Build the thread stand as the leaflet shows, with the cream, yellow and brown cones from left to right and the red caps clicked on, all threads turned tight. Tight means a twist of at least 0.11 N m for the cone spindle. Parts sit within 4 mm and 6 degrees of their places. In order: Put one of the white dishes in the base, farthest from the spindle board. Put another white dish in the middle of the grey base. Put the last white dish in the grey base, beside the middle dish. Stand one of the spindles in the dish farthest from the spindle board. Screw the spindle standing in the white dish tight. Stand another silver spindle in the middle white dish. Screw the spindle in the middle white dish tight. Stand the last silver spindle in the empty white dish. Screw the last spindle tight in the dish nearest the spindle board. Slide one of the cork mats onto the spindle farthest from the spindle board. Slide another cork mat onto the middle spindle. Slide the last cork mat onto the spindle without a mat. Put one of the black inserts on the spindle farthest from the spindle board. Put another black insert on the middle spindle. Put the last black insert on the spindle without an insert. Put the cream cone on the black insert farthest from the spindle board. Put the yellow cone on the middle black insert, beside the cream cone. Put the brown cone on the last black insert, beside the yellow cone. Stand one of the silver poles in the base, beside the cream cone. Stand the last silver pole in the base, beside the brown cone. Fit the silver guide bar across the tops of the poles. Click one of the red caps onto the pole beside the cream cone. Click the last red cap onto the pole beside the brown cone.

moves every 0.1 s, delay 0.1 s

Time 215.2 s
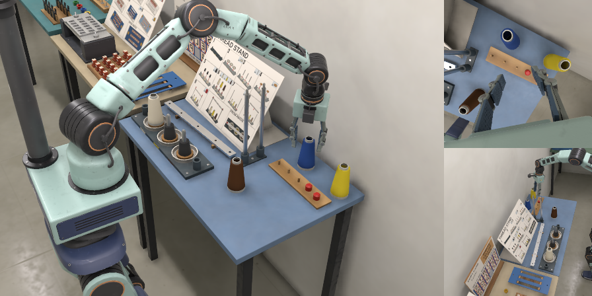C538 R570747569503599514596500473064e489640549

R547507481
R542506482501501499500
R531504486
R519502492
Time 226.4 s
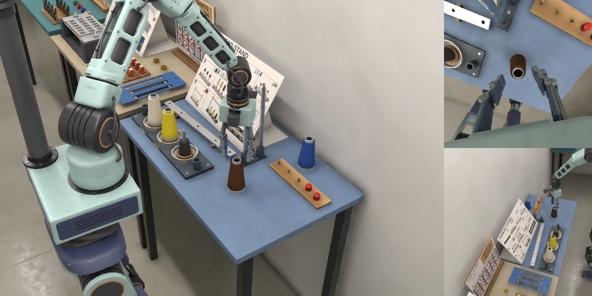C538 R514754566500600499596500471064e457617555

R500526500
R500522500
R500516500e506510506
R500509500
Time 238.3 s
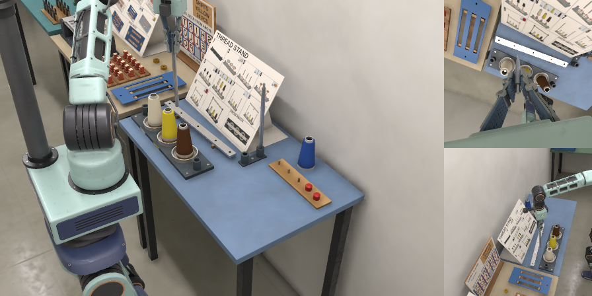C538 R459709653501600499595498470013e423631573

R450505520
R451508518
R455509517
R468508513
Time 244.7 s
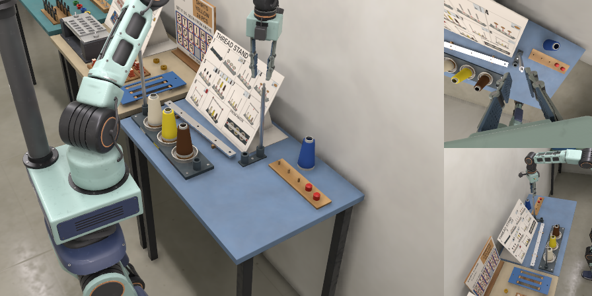C538 R533706606499600499595500469033e458625562

R502500499
hold
hold
R500506500
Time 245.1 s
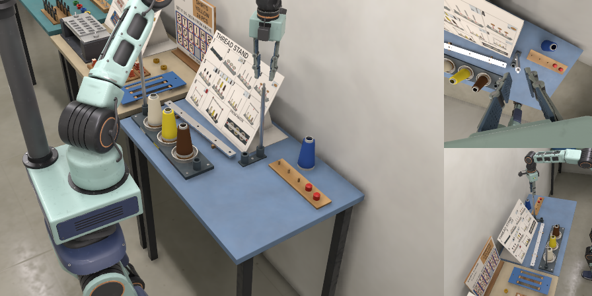C538 R535706605500600499595500469033e460626562

R500514500500501500500
R500522500
R500526500
R500528500
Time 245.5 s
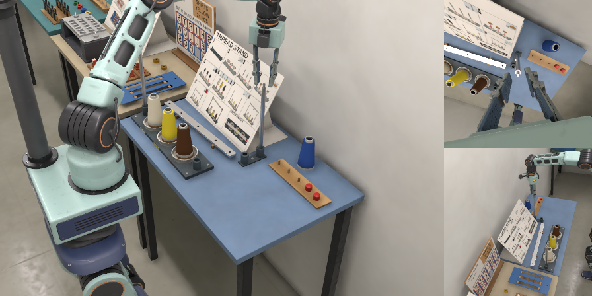C538 R535713605500600499595500468033e460627563

R500529500
R500526500
R500522500e500508507
R500516500
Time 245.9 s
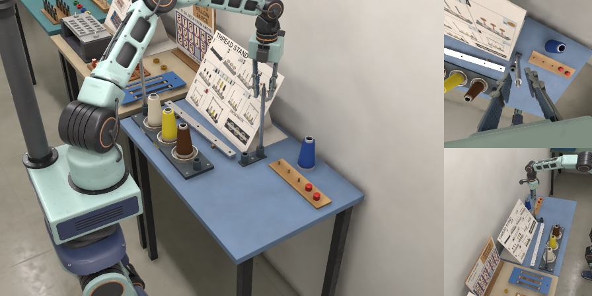C538 R535724605500600499595500468033e461630565

R500509500
R500504500
hold
hold
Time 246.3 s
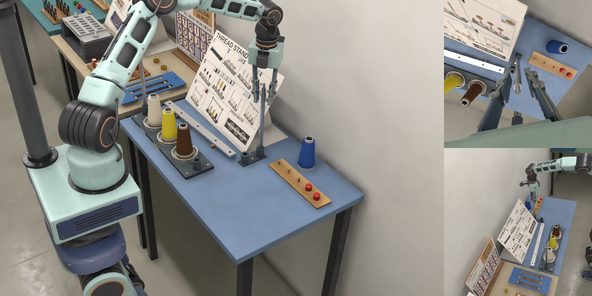C538 R535728605500600499595500468033e461632566

R500500500500500500467
hold
hold
hold
hold
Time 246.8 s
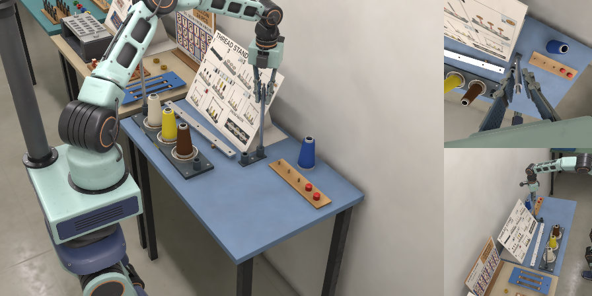C538 R535728605500600499595500468020e461632566

hold
hold
hold
R500490500
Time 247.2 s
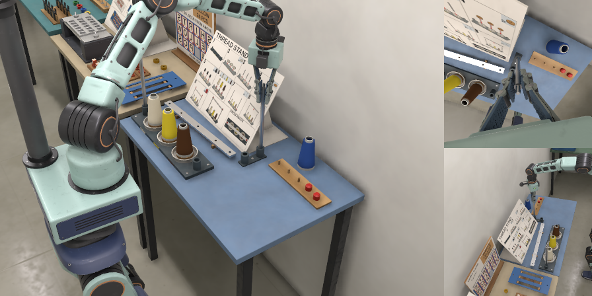C538 R535728605500600499595500468013e461632566

R500480499
R499472499
R496469499
R487472496
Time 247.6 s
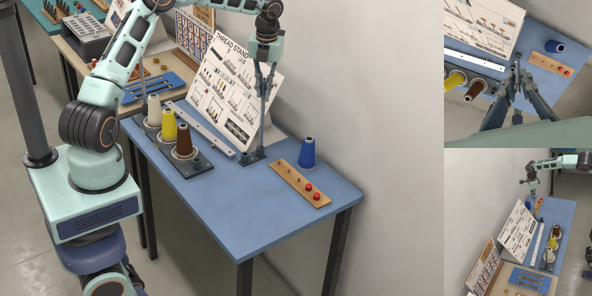C538 R535723605500600499595500468013e460629565

R474479491
R461485487e465472488
R453489483e460471485
R449495482
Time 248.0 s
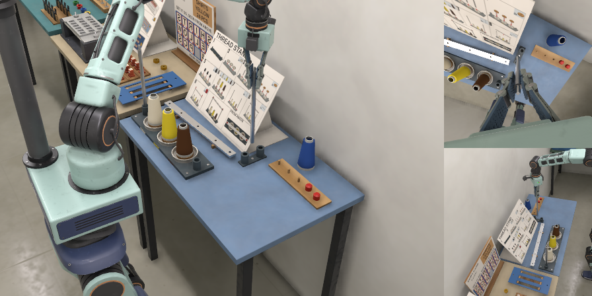C538 R525711601501600500595499468013e450619560

R449500482
R449503481
R450505481
R451506482e474482473
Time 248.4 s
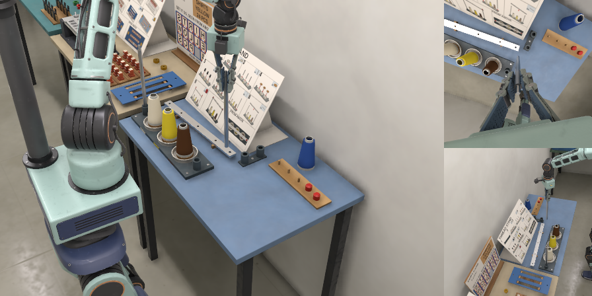C538 R505711594501600500595499469013e434607549

R455505484
R467503488
R480502491
R491501496
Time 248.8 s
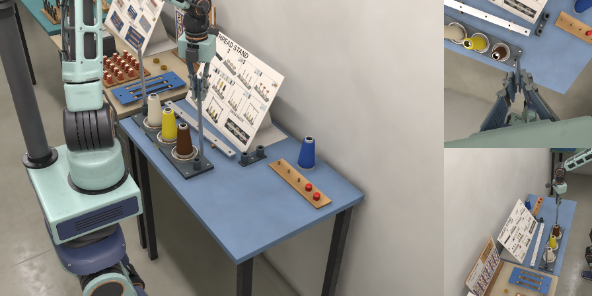C538 R484713586501600500595499469013e426600537

hold
R499500501
hold
hold
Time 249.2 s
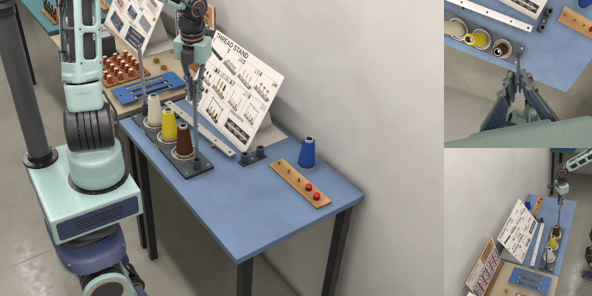C538 R482714585500600499595500469013e425599535

hold
R500501500
R500503500
R500505500
R500506499500501500500
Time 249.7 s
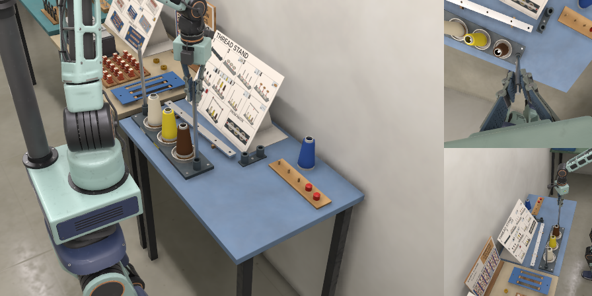C538 R482715585500600499595500469013e425599536

R500506499
R500505500
R500505500
R500505500
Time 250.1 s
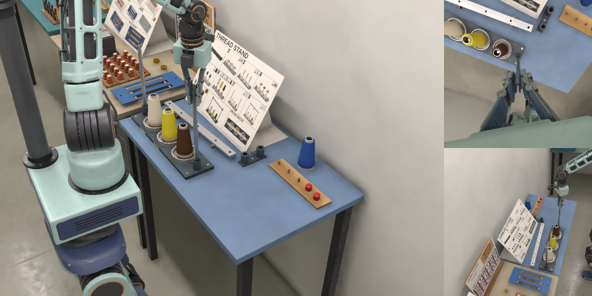C538 R482717585500600499595500468013e425600537

R500505500
R500505500
R500506500
R500506500
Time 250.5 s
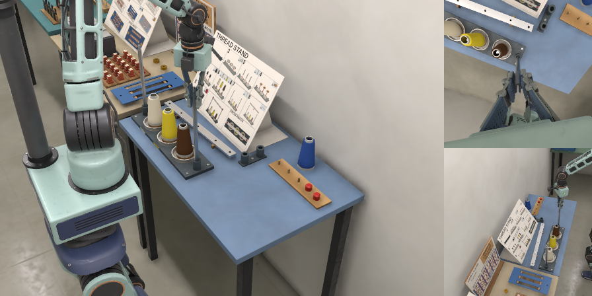C538 R482720585500600499595500468013e426600539

R500505500
R500505500
R500505500
R500505500
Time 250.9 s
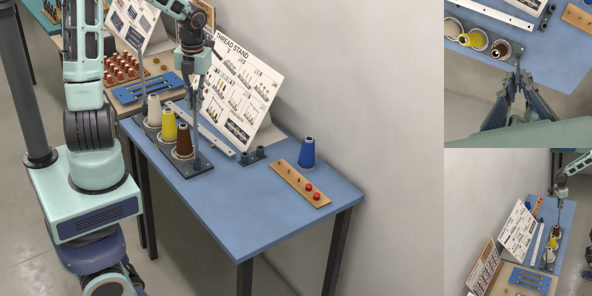C538 R482722585500600499595500468013e426601540

R500505500
R500506500
R500506500
R500505500
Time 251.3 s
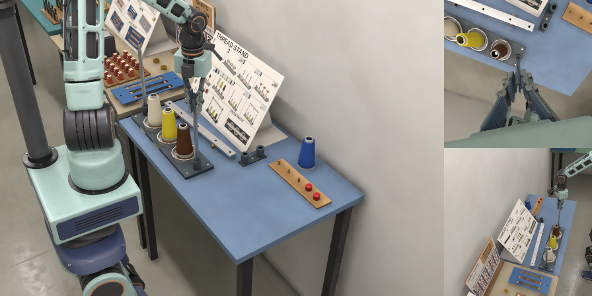C538 R482724585500600499595500468013e426602542

R500504500500500500517
Re498501503
hold
hold
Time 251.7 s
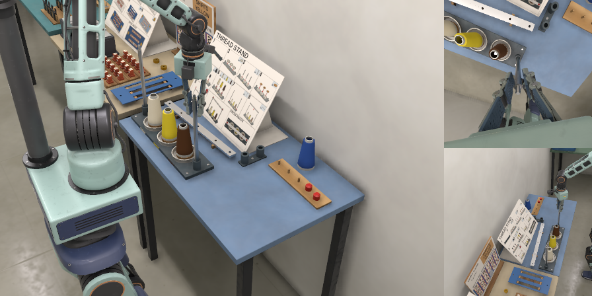C538 R482726585500600499595500468023e426603543

hold
hold
hold
hold
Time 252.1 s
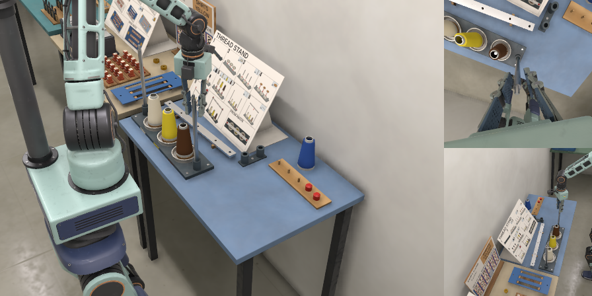C538 R482726585500600499595500468030e426603543

R500493500
R501487502500499500518
R502488510501497500500
R504495520500494500500
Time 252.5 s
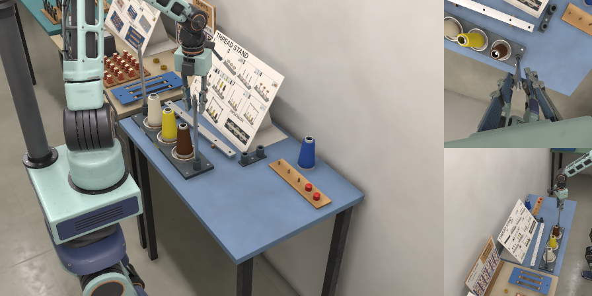C538 R482723585500600499595500468032e426602542

R506507533500490500500
R507518542500486500500
R505527542500483500500e508527537
R502531537500482500500
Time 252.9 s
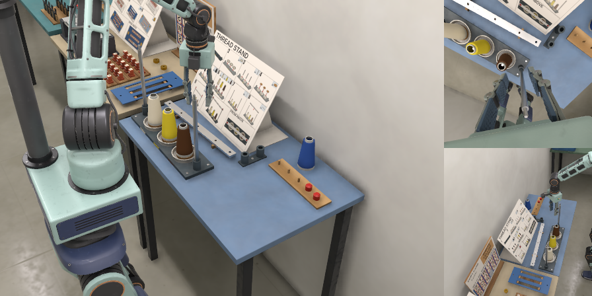C538 R484727601500600499599500486048e428608551

R498533531501482500500
R497534528501482500500
R496534526501481499500
R495533525501481499500
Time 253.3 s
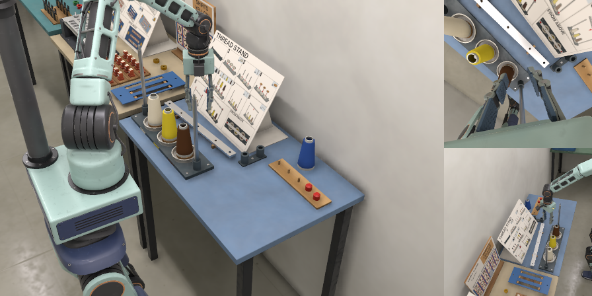C538 R484741614500600498599501513048e432619564

R495533525501482500500
R496534527501482500500e507528520
R496535531501482500500e506532521
R496535533501482499500
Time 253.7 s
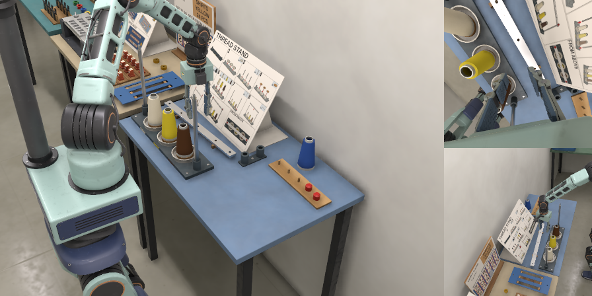C538 R482756625500600498592501540048e436631573

R497535534501484500500
R498533532501486500500
R499525524501491500500
R499515515502495500500
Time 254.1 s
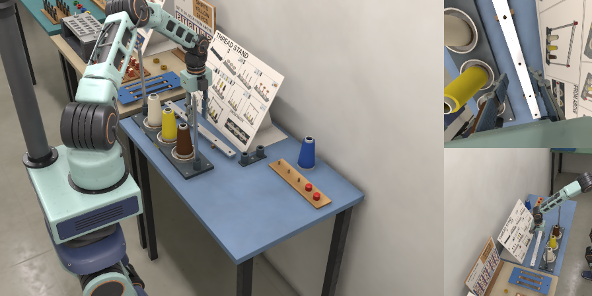C538 R480771639500600498580501559048e440647581

R500507507
hold
hold
hold
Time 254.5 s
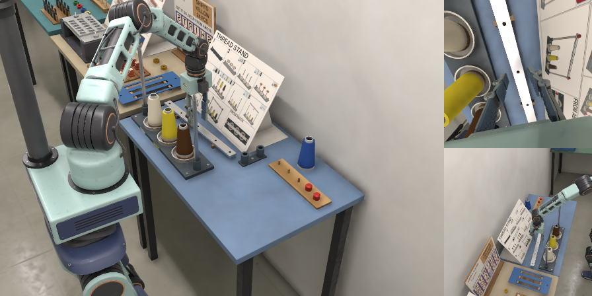C538 R480774642500600499579500562048e441652583

hold
R500505500
R500511500
R500515500
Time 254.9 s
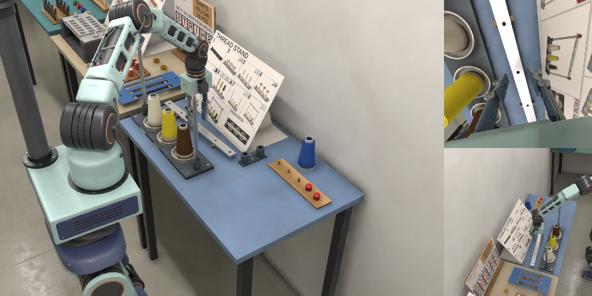C538 R480775642500600500579500562048e441652583

R500515500
R500512499
R500508500
R500504500
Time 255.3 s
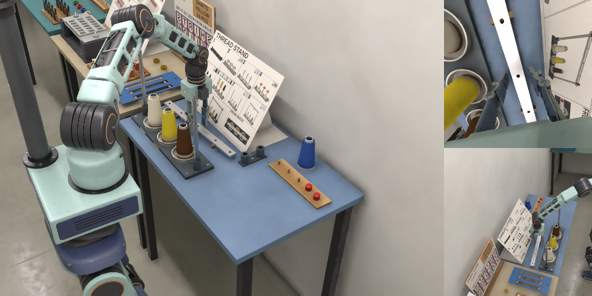C538 R480781642500600500579500562048e442657584

hold
R500500500500500500468
hold
hold
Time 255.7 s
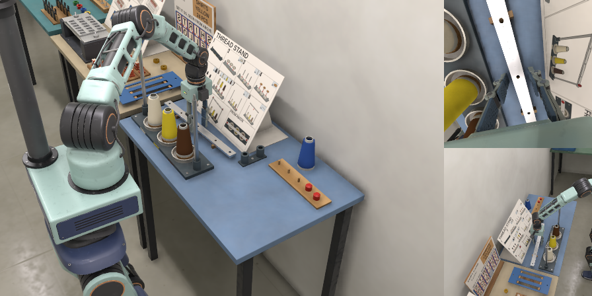C538 R480781642500600500579500562041e442657584

hold
hold
hold
hold
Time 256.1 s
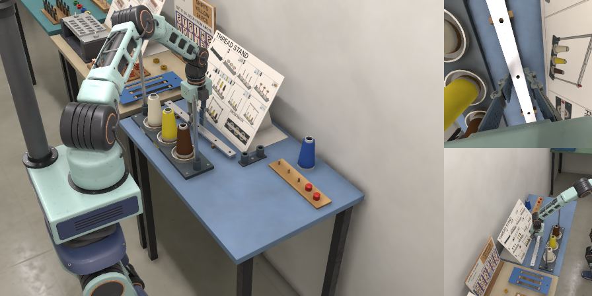C538 R480781642500600500579500562027e442657584

hold
R500491500
R499480500
R498464498500501500500e490476494
R496453496
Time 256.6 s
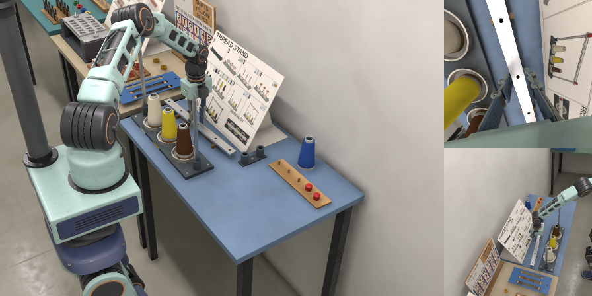C538 R480777642500600500579500562027e442654583

R493447494499501500500
R491448492499502500500
R490449492
R488448491500501500500
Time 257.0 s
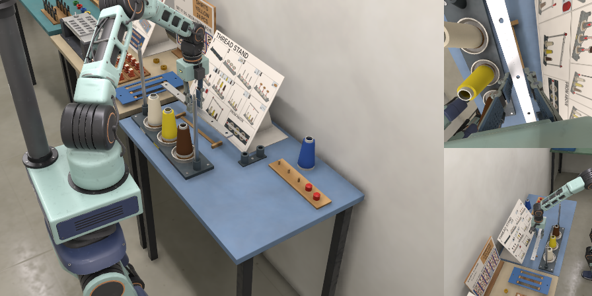C538 R477757639501600500580500560027e437639578

R488448490499502500500e484470481
R487448491499502500500
R487449493499502500500
R487449493
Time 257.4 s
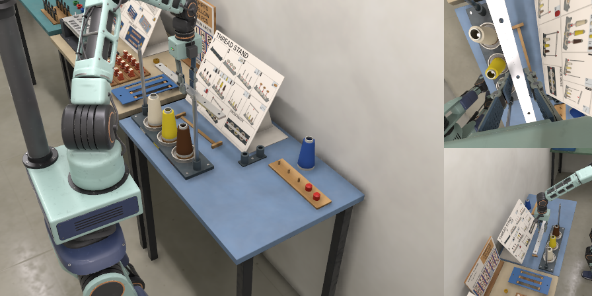C538 R472734636501600500582500558027e430625569

R485451492500501500500
R482454491500501500500
R477462486e486479477
R474471482499501501500e484480476
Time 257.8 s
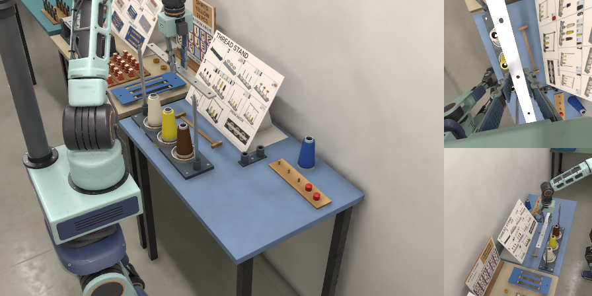C538 R467716633501600500583499556027e426614559

R478485484
R486496488
R493501494
hold
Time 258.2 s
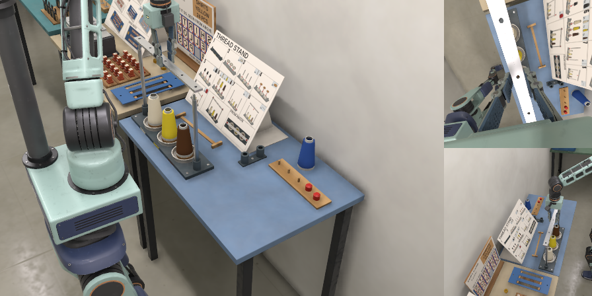C538 R457706625501600499583500555027e421607550

hold
hold
hold
R500502500
R500504500
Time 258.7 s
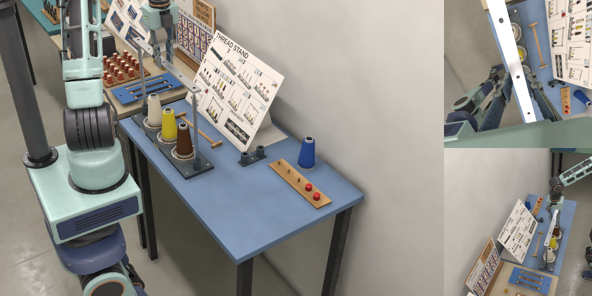C538 R456706625500600499583500555027e421607550

R500505500501500500500
R500505500
R499505499
R500505500
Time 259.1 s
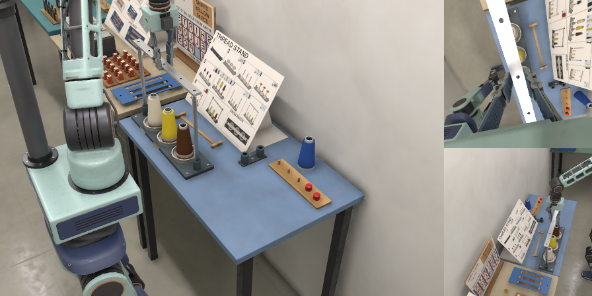C538 R456708625500600500583500555027e421607550

R500505500
R500504500
R500504500
R500505500
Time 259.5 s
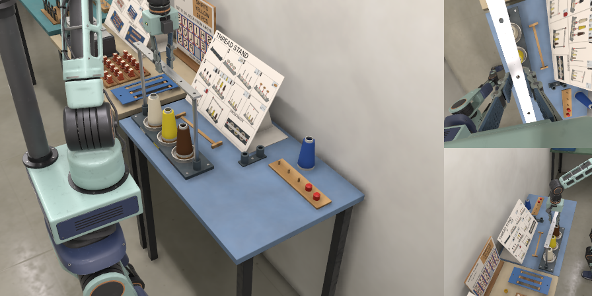C538 R456711625500600500583500555027e421608551

R500506499
R501505499
R501505500500500500517
R500503500
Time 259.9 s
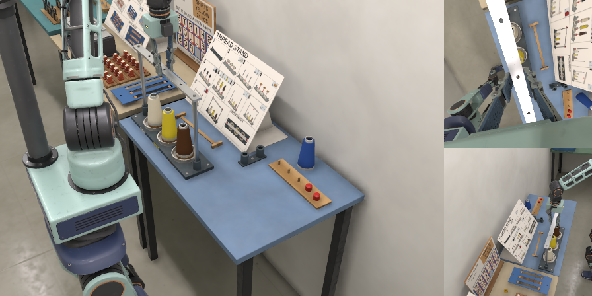C538 R456713625500600500583500555027e421608552

hold
hold
hold
hold
R500492500
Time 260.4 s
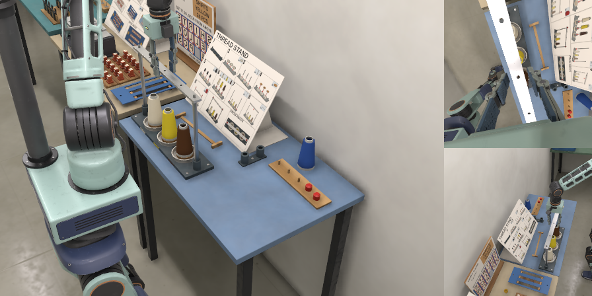C538 R456714625500600500583500555044e421609552

R503485499500500500493
R512482495
R523484491
R535490485
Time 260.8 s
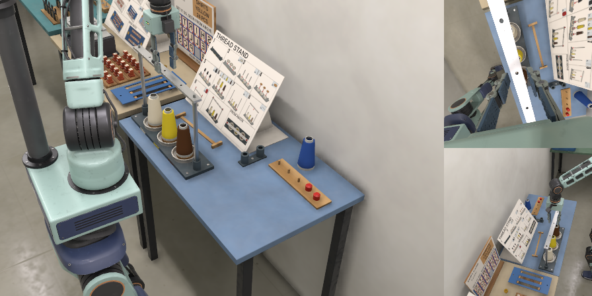C538 R458709624501600500583500555037e422607550

R545498481e515500498
R549505478e516502502
R548511478
R547516477
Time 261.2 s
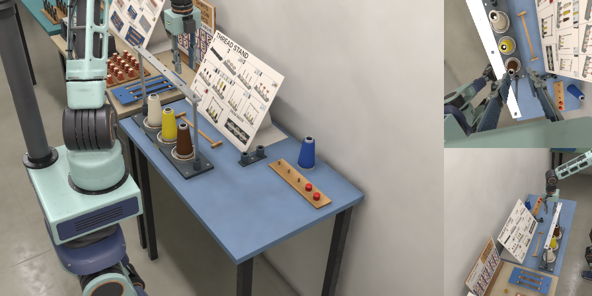C538 R473707618500600500583500555037e429607549

R544520477
R543523476
R541526476
R539528476
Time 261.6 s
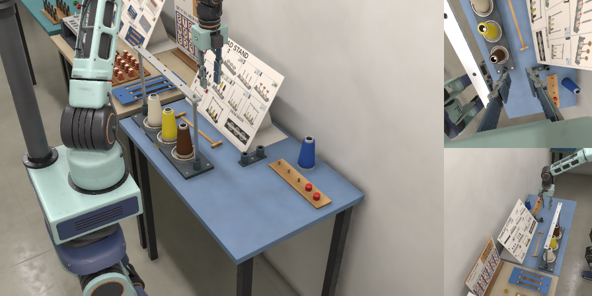C538 R496716606500600500583500555037e439609551

R538530475e522513509
R538530476
R537531476
R537531476
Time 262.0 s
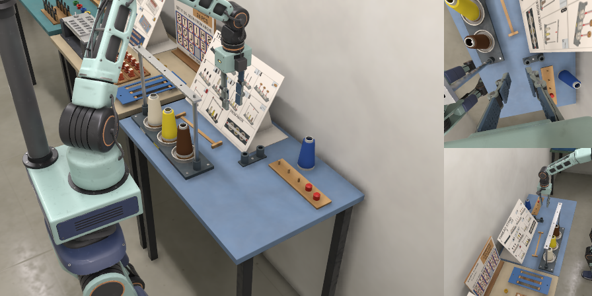C538 R512728596499600500583501555037e449614555

R537531476
R537531477
R537530477
R539530476e531524502
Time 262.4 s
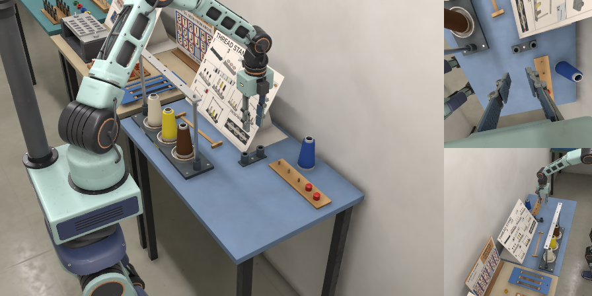C538 R528742586499600499583501555037e463622556

R539529476500500499500e530526501
R540528477e532527496
R541527477
R540527477
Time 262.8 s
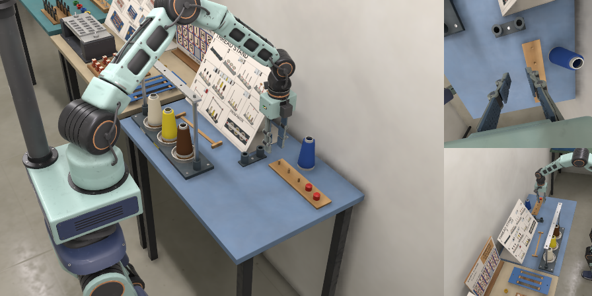C538 R543753577499600499583501555037e478634556

R539527477
R539526478
R537523480
R527518485
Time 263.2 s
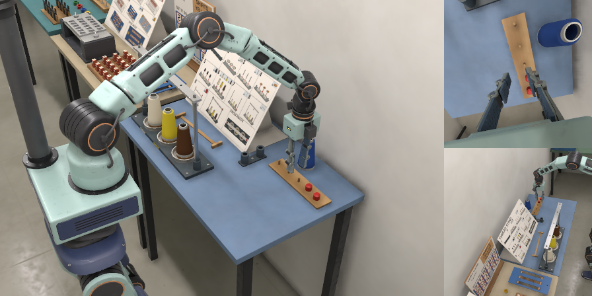C538 R563766566499600499583501555037e492648551

R517511491
R507504497
R502501499
hold
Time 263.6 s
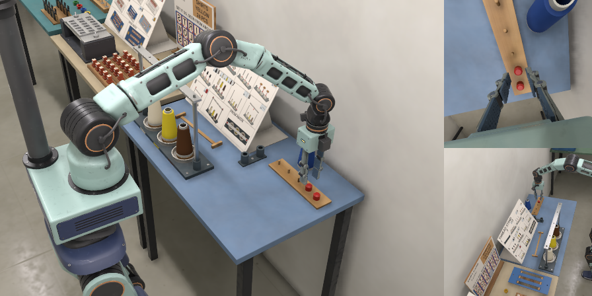C538 R571772562499600499583501555037e498656548

hold
R500505500
R500511500500501500500
R500516500
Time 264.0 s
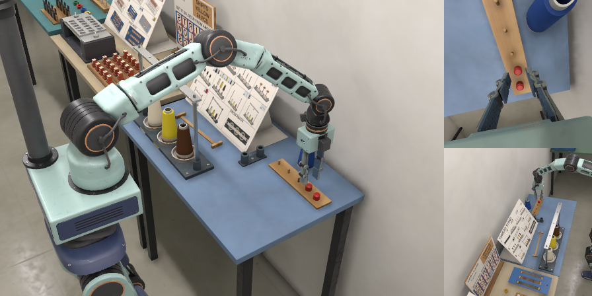C538 R571773562500600499583500555037e498656548

R500517500
R500514500e502511503
R500509500
hold
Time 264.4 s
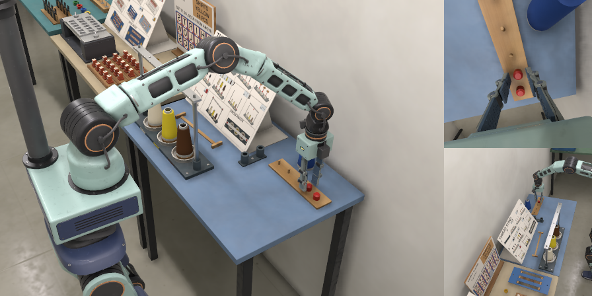C538 R571779562500600499584501555037e500661548

R500501499
R500500499500500500462
R500500500
hold
